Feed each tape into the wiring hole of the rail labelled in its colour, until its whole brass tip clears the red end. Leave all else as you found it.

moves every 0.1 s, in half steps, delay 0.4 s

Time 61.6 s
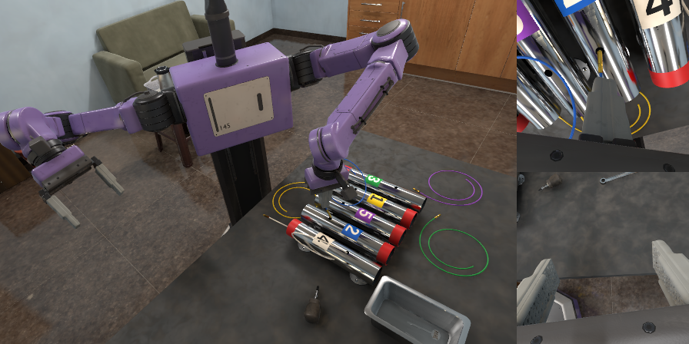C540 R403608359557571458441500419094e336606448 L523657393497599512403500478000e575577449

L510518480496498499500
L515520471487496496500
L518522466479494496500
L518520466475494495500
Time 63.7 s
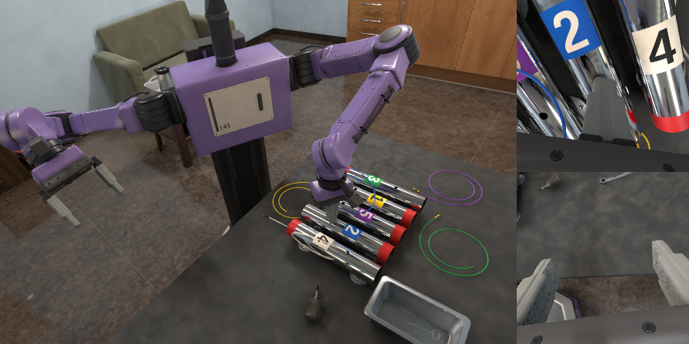C540 R403608359557571458441500419094e336606448 L527665386501600497403500474010e577580448

L501480494
L502456491498504500500
L505432493498510500500
L509410504492526499500
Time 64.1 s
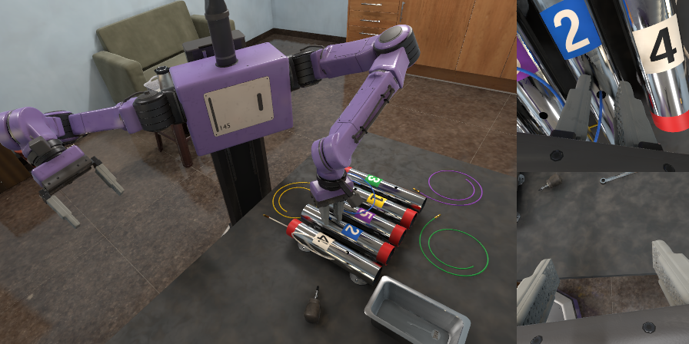C540 R403608359557571458441500419094e336606448 L527665386501600497403500474026e577580448

L512396522487546498500
L512396541482566499500
L514404554478582500500
L513422559476588502500
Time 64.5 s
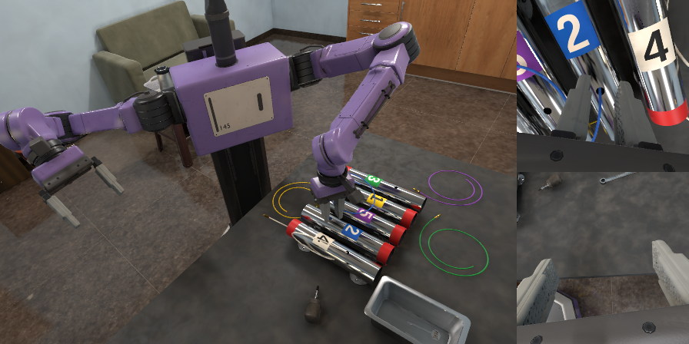C540 R403608359557571458441500419094e336606448 L527660385501600496403500475026e577578449

L511440561476590504540
L509458551481576506540
L506472542487560505540
L505484526491538504526
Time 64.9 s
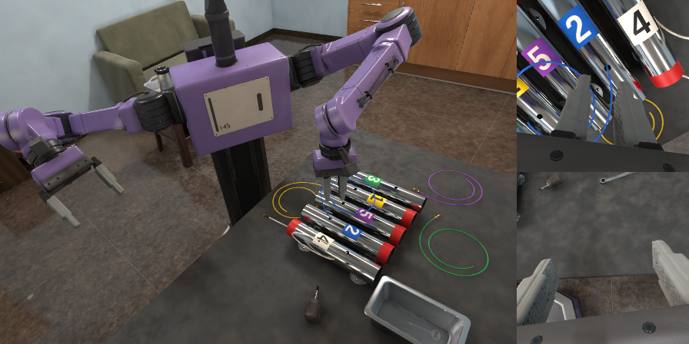C540 R403608359557570458441500419094e336606448 L529645390499599488400499504026e581573460

hold
hold
hold
hold
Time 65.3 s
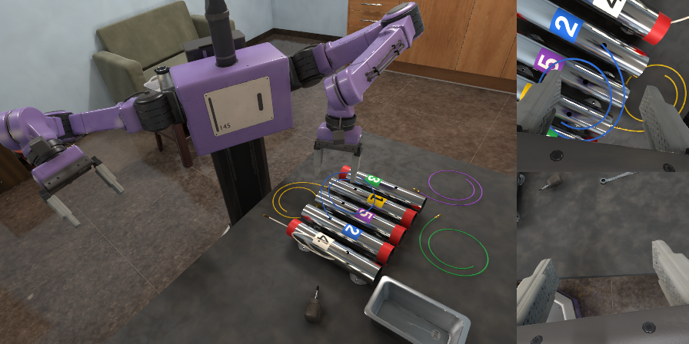C540 R403608359557570458441500419094e336606448 L530637398489597479411500545081e589575475

L496512511504502497460
L493526526506504497460
L485550550511506494460
L480570569515508491464
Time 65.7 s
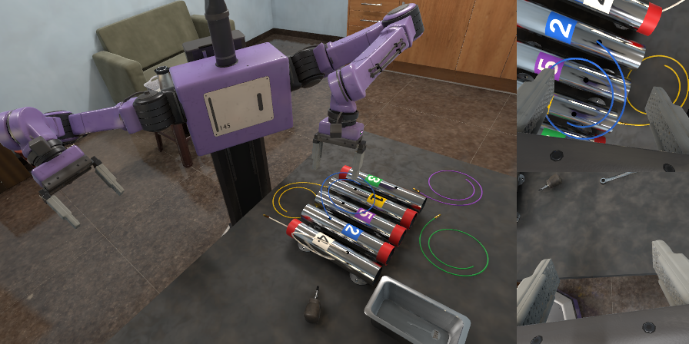C540 R403608359557571458441500419094e336606448 L531636400486596478415500553092e590577478

L479584575514508489500
L481590571515508491500
L485586552
L489578530508504497500
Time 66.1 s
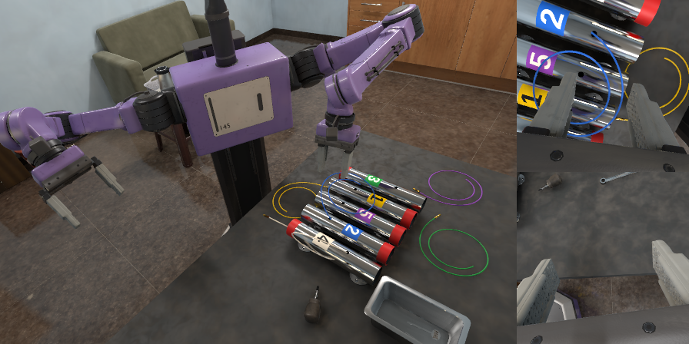C540 R403608359557571458441500419094e336606448 L529640404488597481416500554052e590577478

L494560513
L497544505502500498474
hold
hold
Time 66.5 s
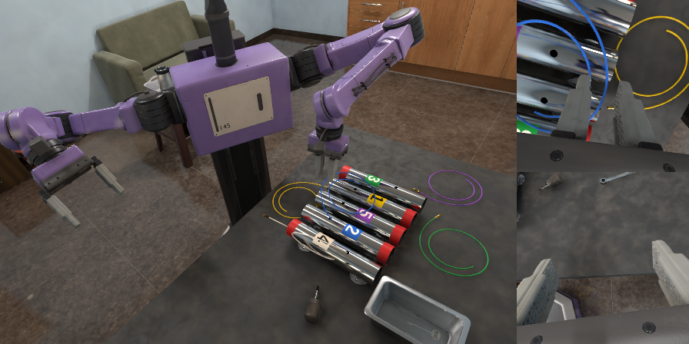C540 R403608359557571458441500419094e336606448 L527652413491599488418500557026e591579477

L500504500
hold
L503502493504500497500
L507502482509500494500
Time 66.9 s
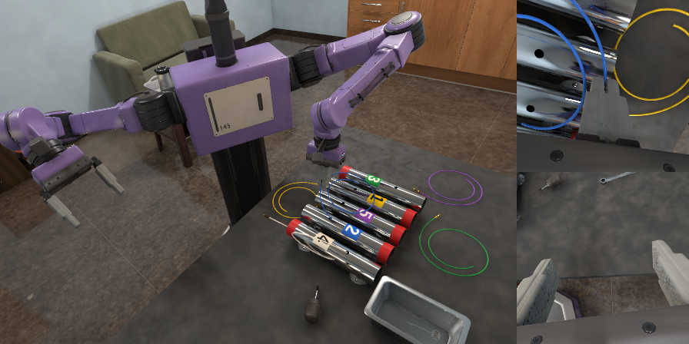C540 R403608359557571458441500419094e336606448 L526660415493599489418500558002e591581474

L510502468518498488500
L511506451524494485500
L509510439529482482500
L504516432531470482500
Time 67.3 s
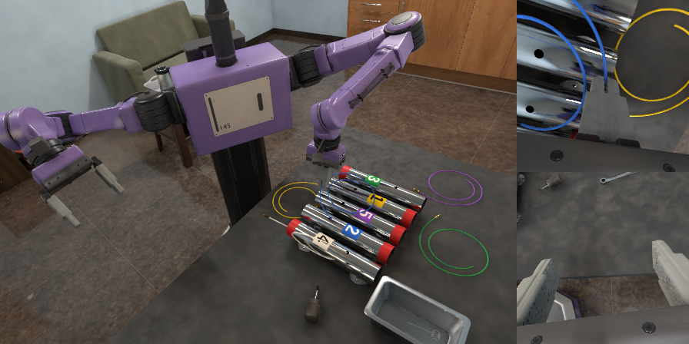C540 R403608359557571458441500419094e336606448 L526661415493599490418500558002e590581473

L498520433530460484500
L494522436526454487500
L493520449519456490500
L495516462513464494500
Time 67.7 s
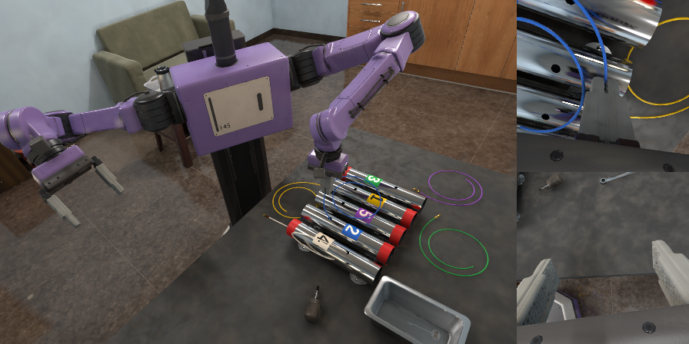C540 R403608359557571458441499419094e336606448 L528661408501600502416499554002e585577463

L496512476508478497500
L498508488504488497521
L499506496502496500500
hold
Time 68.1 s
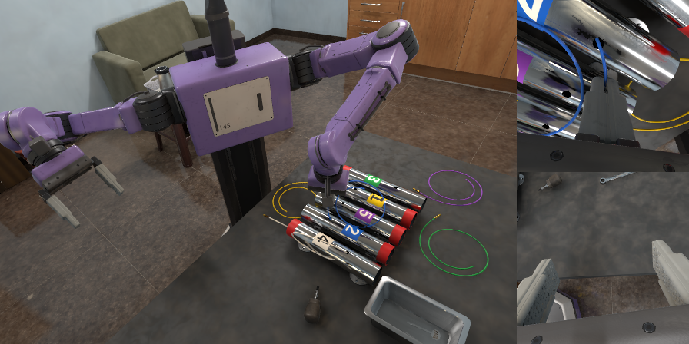C540 R403608359557571458441500419094e336606448 L527664398506598517406500533002e575578449

hold
hold
L500492498
L497482494
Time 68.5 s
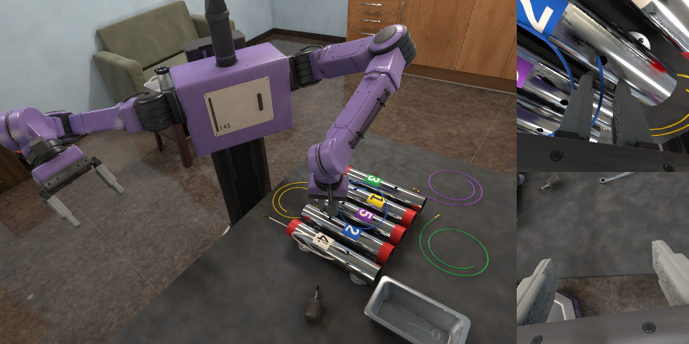C540 R403608359557571458441500419094e336606448 L527666396505598520403500526023e573579445

L492462491498502500500
L492444489496506501500
L499428494487514505500
L510422498477526510500
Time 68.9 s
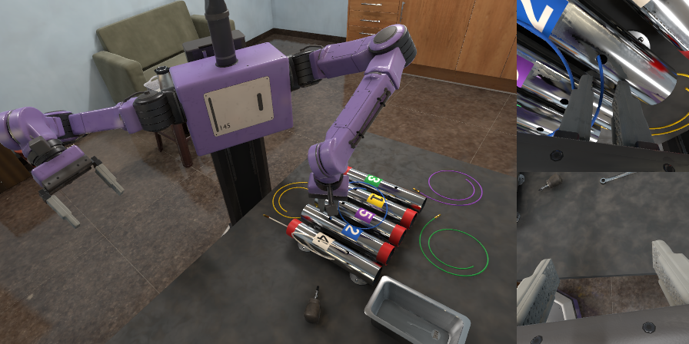C540 R403608359557571458441500419094e336606448 L527665396505598520403500526023e573579445

L523430506464540517500
L532440510457552522500
L535456514454556525500
L531466515454556527540
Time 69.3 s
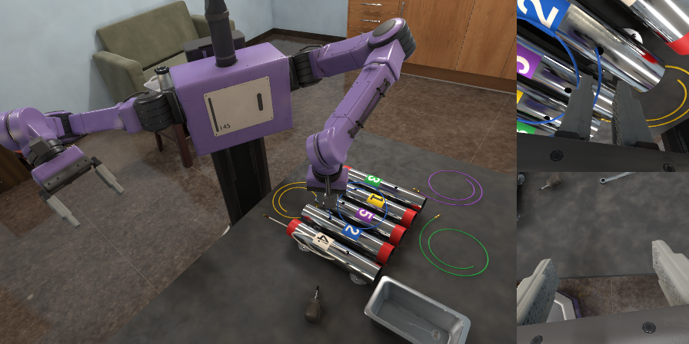C540 R403608359557571458441500419094e336606448 L526657395505598517405500530023e572576446

L525476512462546523500
L518484509473536519500
L511492506484522511500
hold
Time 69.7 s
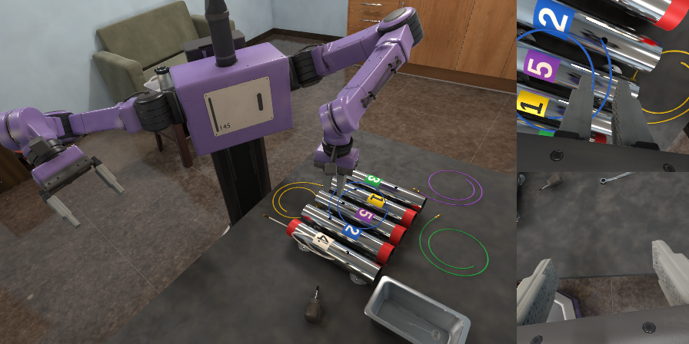C540 R403608359557570458441500419094e336606448 L530648396495600494416499554023e582574461

hold
L500500500
hold
hold
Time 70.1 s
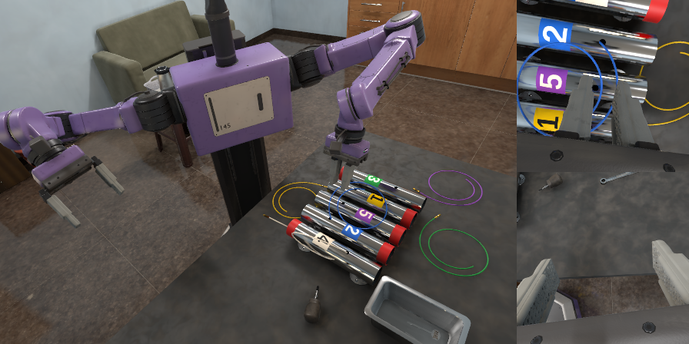C540 R403608359557570458441500419094e336606448 L533645397483597482428500569035e591580475

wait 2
L503502506500508500464
L508504513500518500500
L519510527500538500500
L528514540502554500500
L535520548502568500500
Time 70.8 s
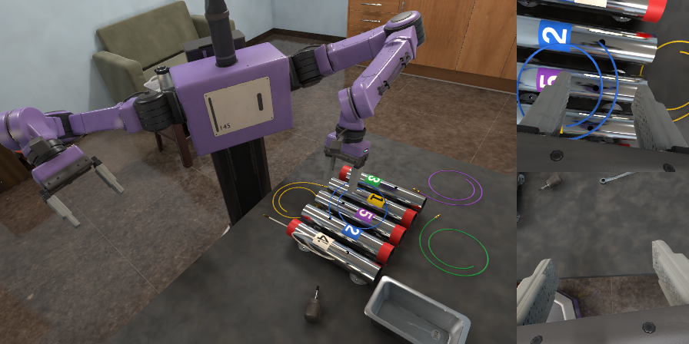C540 R403608359557571458441500419094e336606448 L533645398482597481428500570063e591581476

L536524552502574500500
L533530549502570498500
L524538540502558498500
L513548528502540498500
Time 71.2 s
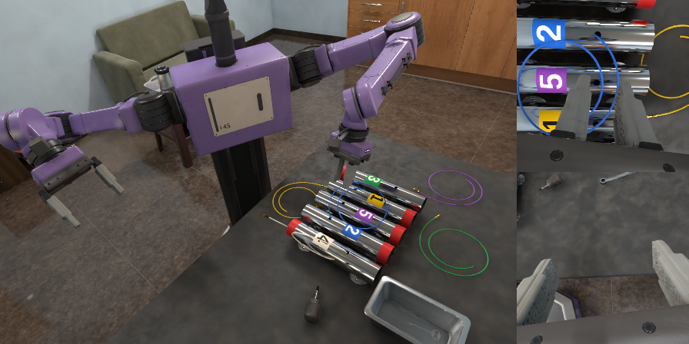C540 R403608359557571458441500419094e336606448 L535646401480597484439501580027e593583479

L505552515
L501548506500510500500
L498536502500504500474
L498522500
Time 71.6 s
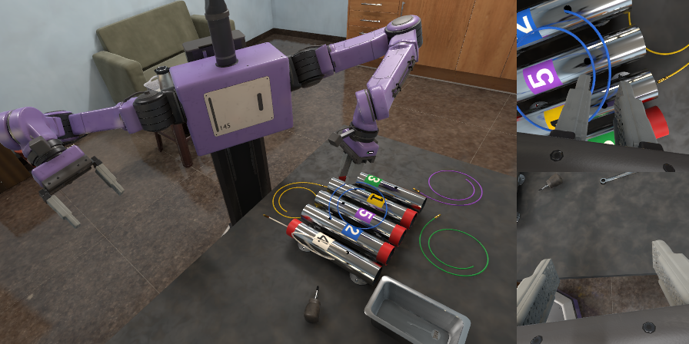C540 R403608359557571458441500419094e336606448 L541650408476597493472500596027e595586485

hold
hold
L500502498500498500500
L495502495501492496500
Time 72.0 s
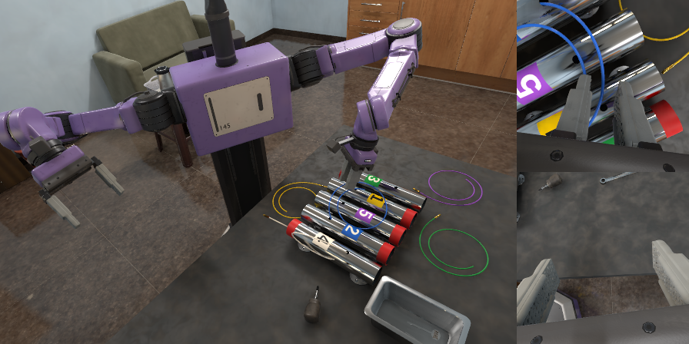C540 R403608359557571458441500419094e336606448 L541658410476597496482500598012e595588484

L490504488502484491500
L482506477505468483500
L474510468508454476500
L466512461511440472500
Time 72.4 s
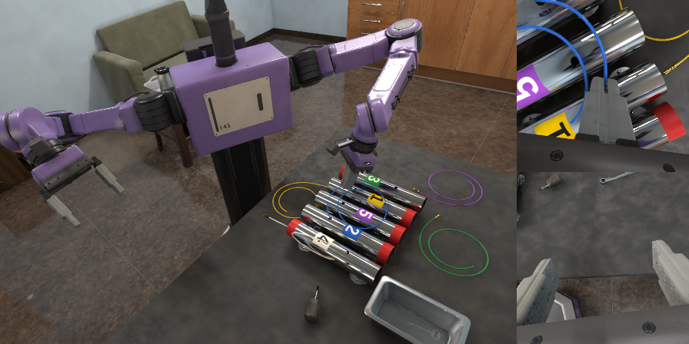C540 R403608359557571458441500419094e336606448 L541659410476597496482500598002e595589484

L462514458515432469500
L461516456519426468500
L463516456521426470500
L466516459522428474500
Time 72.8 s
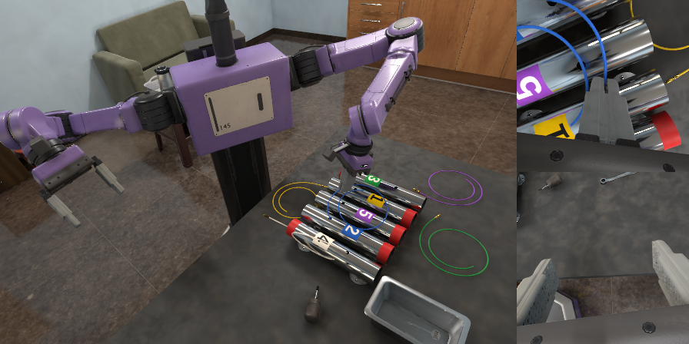C540 R403607359557571458441499419094e336606448 L539660407483598496469499595002e593585478

L471514465522432478500
L478512471519444482500
L486510480514458487500
L492508489
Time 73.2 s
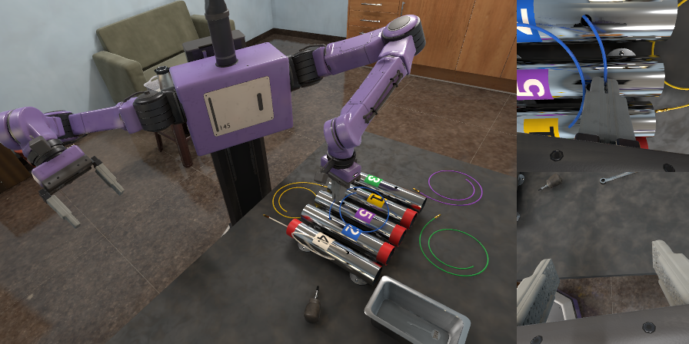C540 R403608359557571458441499419094e336606448 L533662401501600502437499577002e584579460

L497506494504488497516
L500504500
hold
hold
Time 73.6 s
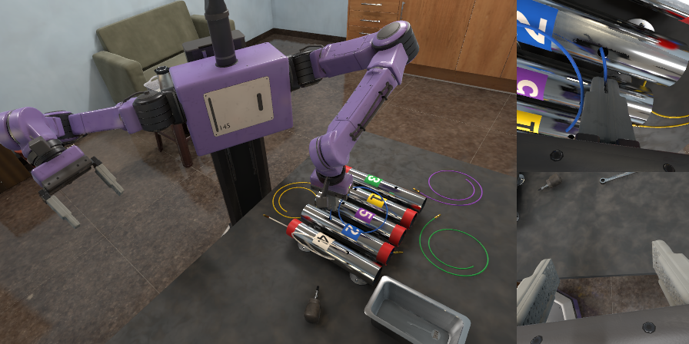C540 R403608359557571458441500419094e336606448 L529664396509599514415500553002e575578447

L500498500
L498492498
L495482495
L493462493500502500500
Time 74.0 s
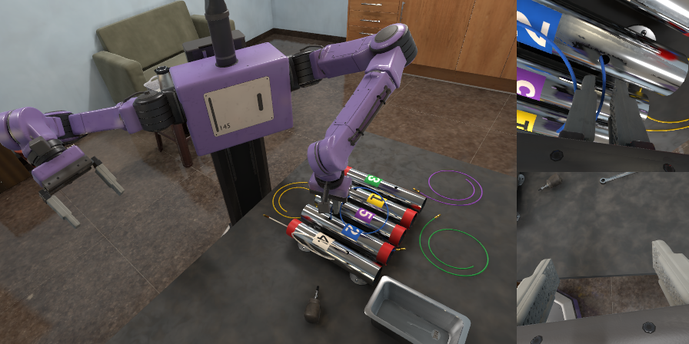C540 R403608359557571458441500419094e336606448 L529665395509598516412500548018e574579446

L492442491496506503500
L499426492489518508500
L508422497481530516500
L520428500472544524500
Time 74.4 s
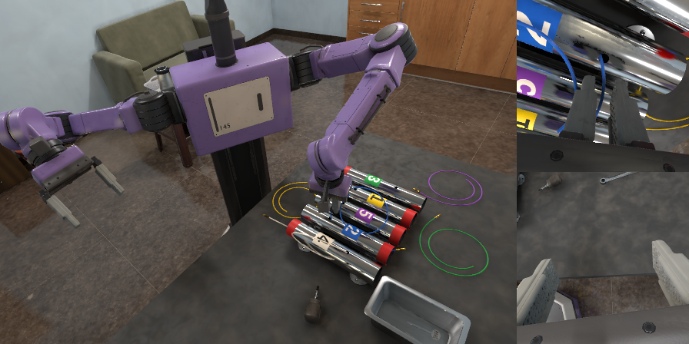C540 R403608359557571458441500419094e336606448 L529663395509598516413500548018e573578446

L529442505465554531500
L532456506462560536500
L530466507464560537540
L523476506471550532540
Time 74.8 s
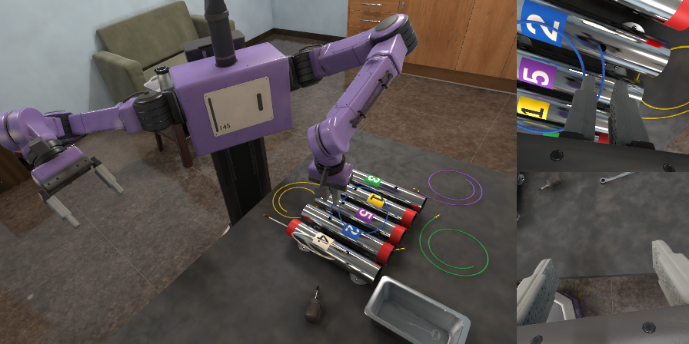C540 R403608359557570458441500419094e336606448 L528653394506599510418499557018e575574450

L517484503480538524540
L511492502488522514540
L504498501495510507540
L502500502498504502536
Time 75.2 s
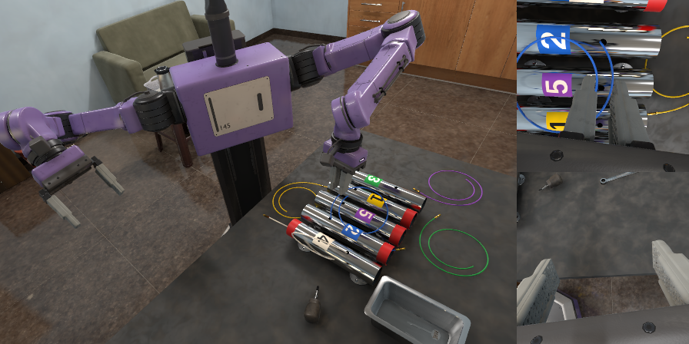C540 R403608359557570458441500419094e336606448 L533646395488599491439499579018e586577465

hold
hold
L500500500
hold
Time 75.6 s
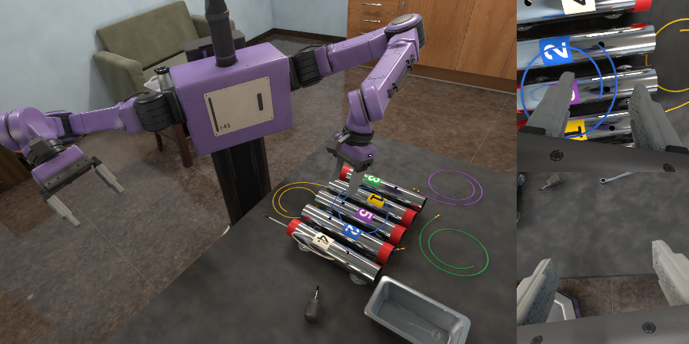C540 R403608359557570458441500419094e336606448 L535644395478597487450500586058e591582473

hold
L505500503500508502464
L511502506500518502500
L523506512500536502500
L532510519500552502500
L543512525498566502500
L548514528498576502500
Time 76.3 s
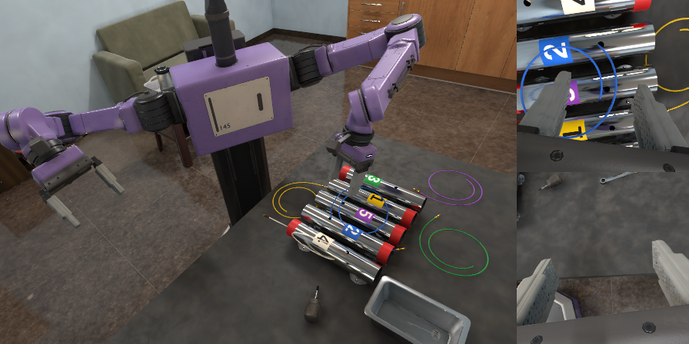C540 R403608359557571458441500419094e336606448 L535644395478597487451500587051e591582473

L550516529500580502500
L550518527500578502500
L541526525500568502500
L532534520500554502500
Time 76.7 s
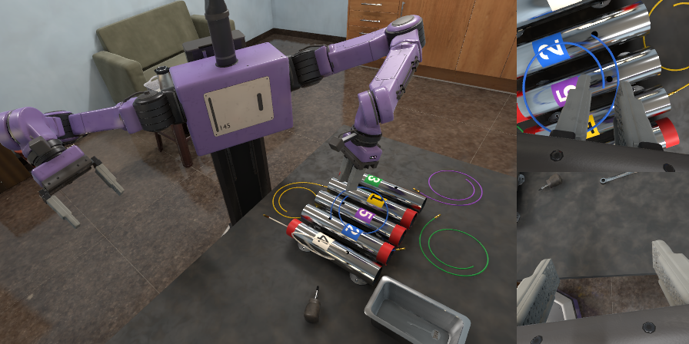C540 R403608359557571458441500419094e336606448 L539645397474596493472500596027e592584475

L519544515500536502500
L508548509
L501544504500510500500
L496536503500504500474
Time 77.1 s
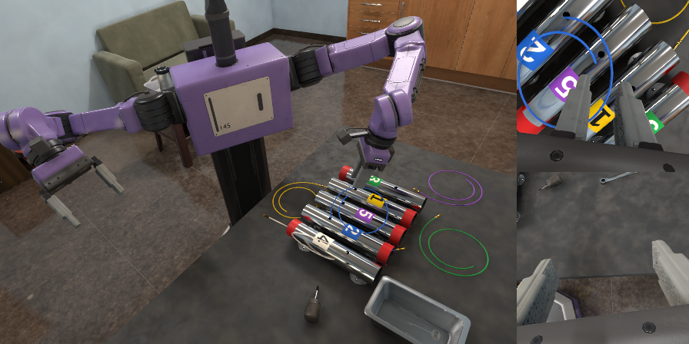C540 R403608359557571458441500419094e336606448 L547648402472596503512500599027e593585477

hold
hold
hold
L498500500500498498500
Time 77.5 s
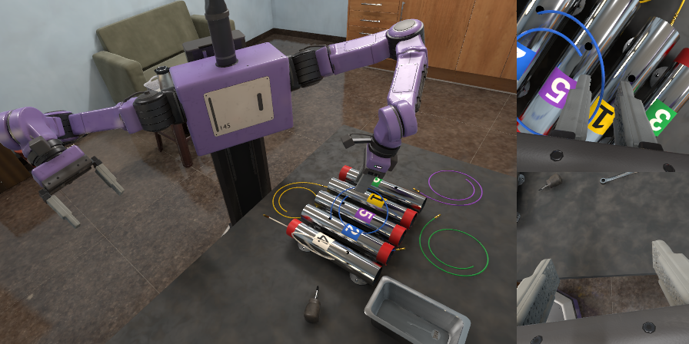C540 R403608359557571458441500419094e336606448 L549654403472596508527500596027e593587476

L494500499499492494500
L487498496498484488500
L477498494496470478500
L468496492496456468500
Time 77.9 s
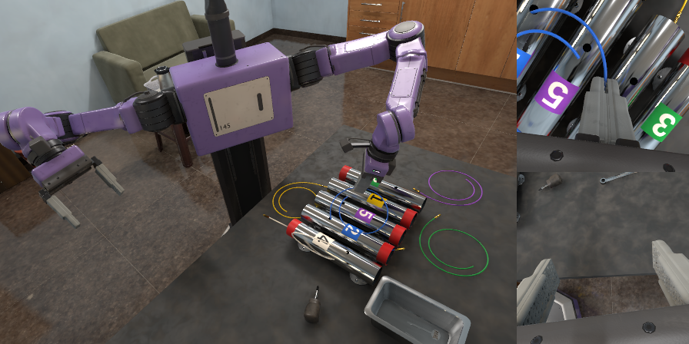C540 R403608359557571458441500419094e336606448 L548658404472596508529500596002e593588476

L459498489497444460500
L455500486500436455500
L452506484503432453500
L454510484506428454500
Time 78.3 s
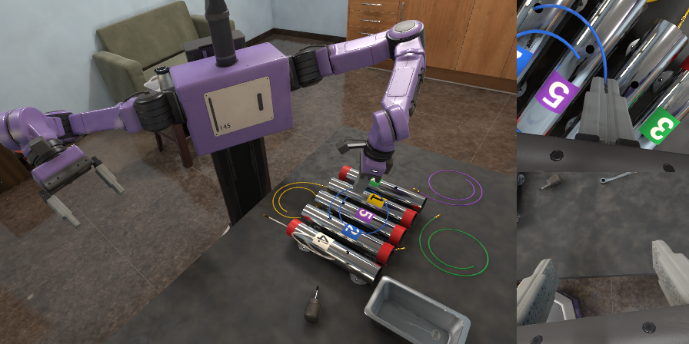C540 R403608359557571458441500419094e336606448 L547657403475597506524500597002e593587475

L458512483509428460500
L462514483510432466500
L471512485507444474500
L480512490507458480500
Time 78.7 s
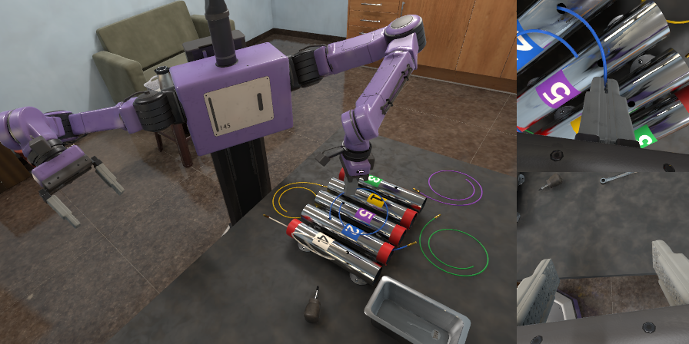C540 R403608359557571458441499419094e336606448 L541657402498600502491498600002e588581467

L489506494504474489500
L494504499503488495540
L498502500502496498540
L500502500500498500540
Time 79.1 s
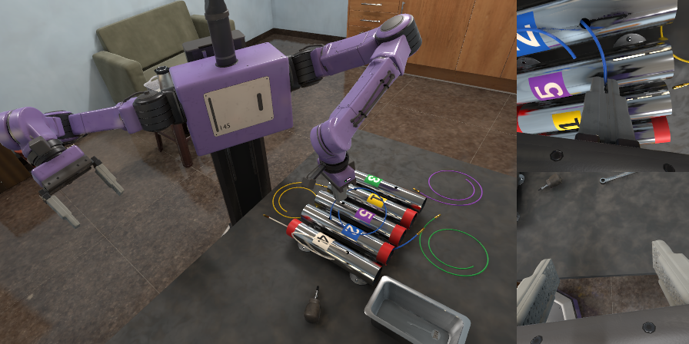C540 R403608359557571458441500419094e336606448 L535659399515599508459499591002e578576453

L500500500500500500514
hold
hold
L500498500
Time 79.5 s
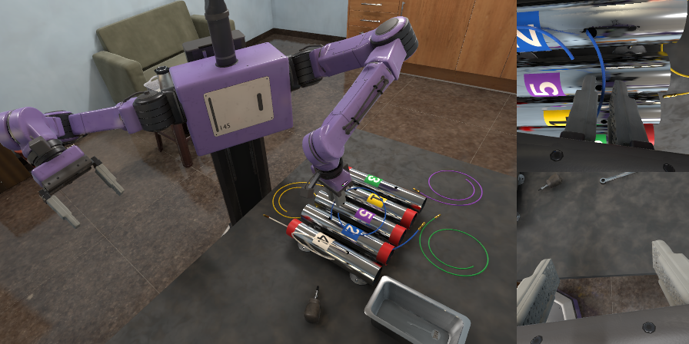C540 R403608359557571458441500419094e336606448 L533660398520597513446500584032e575576449

L500492500
L498482498
L499464496498498500500
L502446491497496505500
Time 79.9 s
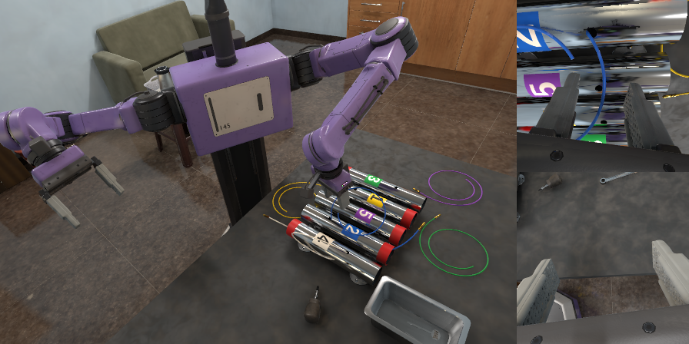C540 R403608359557571458441500419094e336606448 L533660398520597513446500584046e575576449

L517432485490490512500
L534426475483482519500
L560434462475472531500
L579444453466464539500
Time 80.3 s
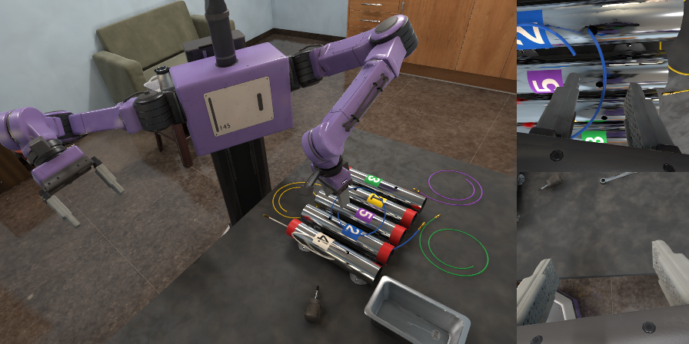C540 R403608359557571458441500419094e336606448 L533657398520597513446500584046e574575449

L592458446461460542500
L592468446459460540468
L577478455465466533500
L557484467474476525500
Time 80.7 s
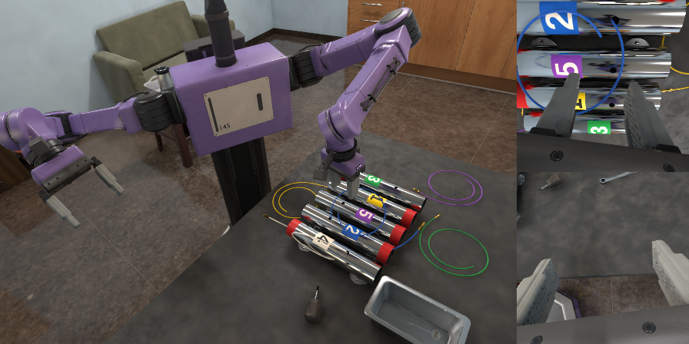C540 R403608359557570458441500419094e336606448 L538646394508600505438501578046e579573457

L533492480484486515500
L517496491
hold
hold
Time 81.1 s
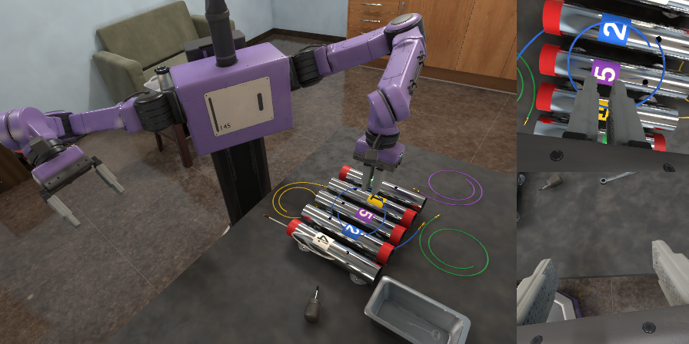C540 R403608359557570458441500419094e336606448 L551641386488598485423501564014e590581470

hold
hold
hold
L502504512504500497500
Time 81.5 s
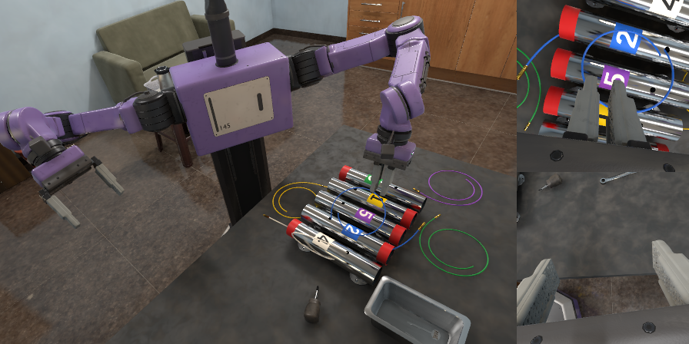C540 R403608359557571458441500419094e336606448 L554641384484597480420500560014e592584474

L507510527509500492500
L514518554519500484500
L518528576527500479500
L520542584531500478500
L516554576529500480500
L507562548522500486500
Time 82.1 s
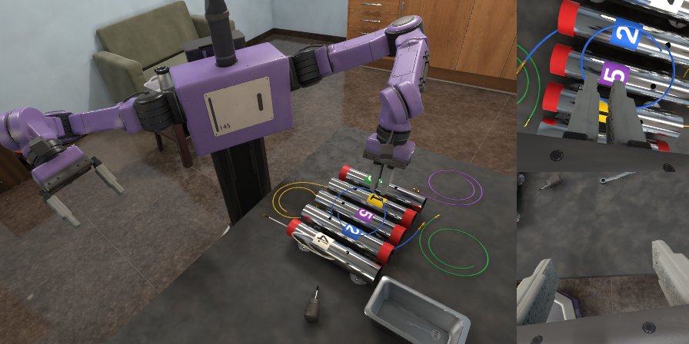C540 R403608359557571458441500419094e336606448 L555641386486597482420500560014e592584475

L493560518
L477538486
L463512466
L452482452
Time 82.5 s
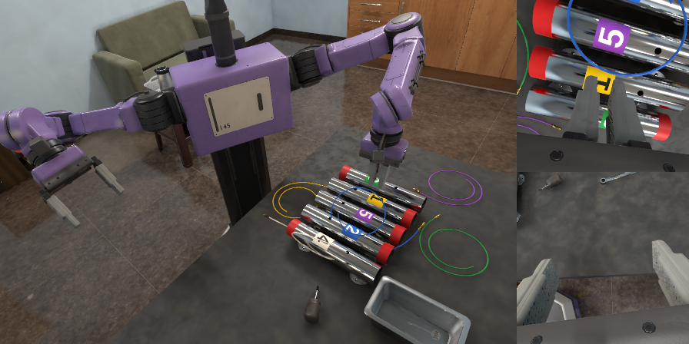C540 R403608359557570458441500419094e336606448 L557647397496600494420500560014e592582477

L445464443500500498500
L439458436
L436462430
L434474429
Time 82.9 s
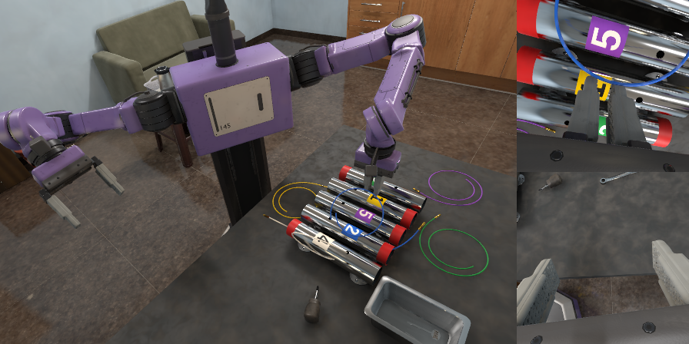C540 R403608359557571458441500419094e336606448 L554653397499600500420500560014e591582472

L432486427
L432500427
L432512427
L434526429
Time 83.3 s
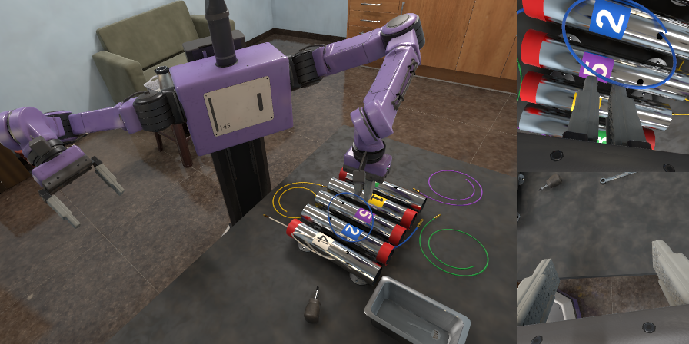C540 R403608359557571458441499419094e336606448 L545648387501600500420500560014e585578462

L437534434
L449528446
L466512459496500503500
L488476470491500508500
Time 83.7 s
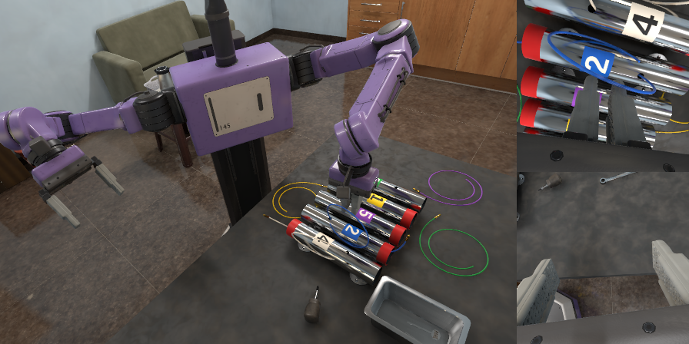C540 R403608359557571458441499419094e336606448 L535647376500600500420500560014e576577449

L509444474484500513500
L523416471475500519500
L533404468469498522500
L529414468469500522500
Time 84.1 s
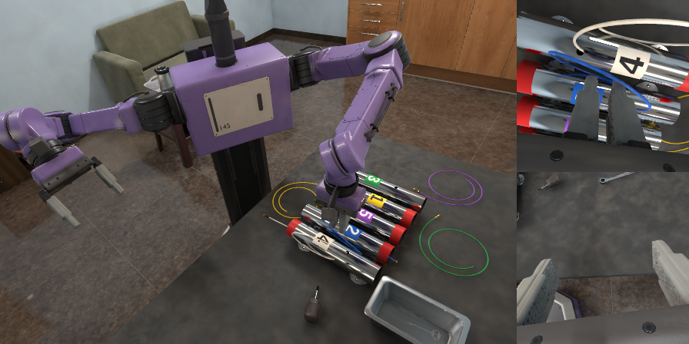C540 R403608359557571458441500419094e336606448 L527651367500600500420500560014e568580440

L524434473477500517500
L513460483486500511500
L506478491
L503492495
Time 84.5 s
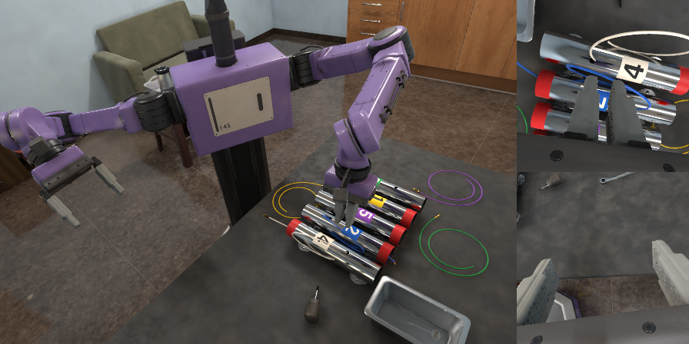C540 R403608359557570458441500419094e336606448 L530639363491599488420500560014e572579444

L502498498498500500500
hold
hold
L505502503500492500532
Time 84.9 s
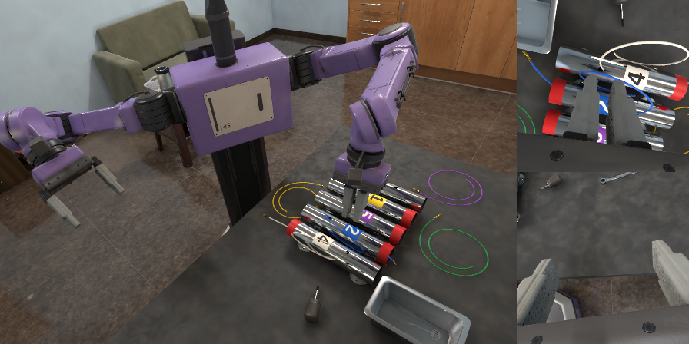C540 R403608359557571458441500419094e336606448 L532632360485597480420500560014e575579448

L509504506498484500500
L520508510498468502500
L530510517496452503500
L541514523494436503500
